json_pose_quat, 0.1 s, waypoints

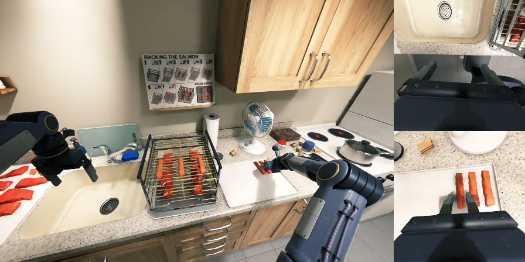R 595 -529 236, 60 4 -80, 6 -100 0, 31. L 418 369 494, 0 0 -100, 0 -100 0, 110. Base. Head -8 32. Camera 62 -13 887, 84 -12 -53, -14 -99 0
{"right": {"position": [0.595, -0.529, 0.236], "rotation": [0.011, -0.947, -0.029, -0.319], "gripper": 0.031}, "left": {"position": [0.418, 0.369, 0.494], "rotation": [0.002, -1.000, -0.002, 0.001], "gripper": 0.110}, "base": [0.000, 0.000, 0.000], "head": [-0.139, 0.560]}

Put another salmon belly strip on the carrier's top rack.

{"right": {"position": [0.612, -0.529, 0.220], "rotation": [0.009, -0.949, -0.028, -0.315]}, "left": {"rotation": [0.003, -1.000, -0.006, 0.000]}, "head": [-0.142, 0.560]}
